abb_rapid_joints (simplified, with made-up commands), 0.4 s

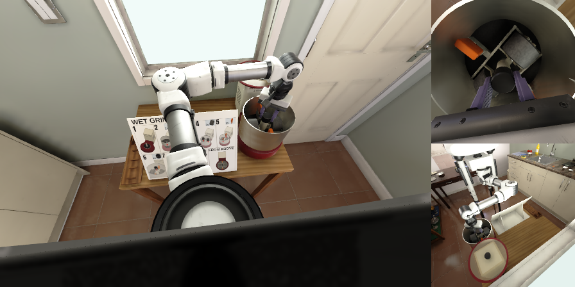R joints -18 95 88 104 84 90 129, 648 -282 951, 0 0 -100, 58 82 0, 40. Torso joints 654. Base. Head -6 58. Camera 238 -8 1431, 52 -6 -85, -11 -99 0
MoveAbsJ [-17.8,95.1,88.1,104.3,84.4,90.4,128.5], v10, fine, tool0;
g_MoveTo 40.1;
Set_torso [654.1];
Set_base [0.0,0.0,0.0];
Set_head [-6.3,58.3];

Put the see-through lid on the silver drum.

MoveAbsJ [-17.9,95.1,88.0,104.3,84.4,90.4,128.8], v10, fine, tool0;
g_MoveTo 56.2;
Set_base [0.0,-0.1,0.0];
